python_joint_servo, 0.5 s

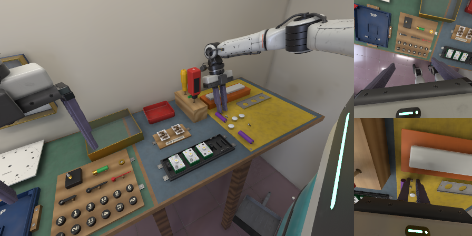R joints 77 51 -94 54 -80 92 -157, 460 -447 22, -32 13 -94, -38 -93 0, 20. L joints 108 34 -96 93 -75 94 -122, 478 156 243, 0 0 -100, 0 -100 0, 128. Torso joints 391. Base. Camera 179 126 474, 56 -55 -62, -74 -66 -9
right.servo_j([1.348, 0.899, -1.645, 0.936, -1.393, 1.608, -2.735])
right.gripper.move(0.020)
left.servo_j([1.893, 0.602, -1.678, 1.624, -1.302, 1.633, -2.123])
left.gripper.move(0.128)
torso.move(0.391)
base.move(0.000, 0.000, 0.000)

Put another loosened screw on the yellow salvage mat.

right.servo_j([1.376, 0.921, -1.640, 0.977, -1.395, 1.636, -2.713])
